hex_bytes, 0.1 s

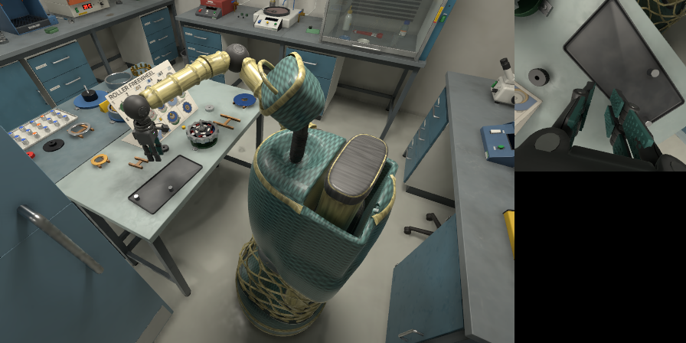R -421 723 754, -1 100 1, 2 1 -100, 28. Base. Camera 837, 1 74 68, 100 -2 0

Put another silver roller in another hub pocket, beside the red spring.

8748F08248027FA8D4C07800800800
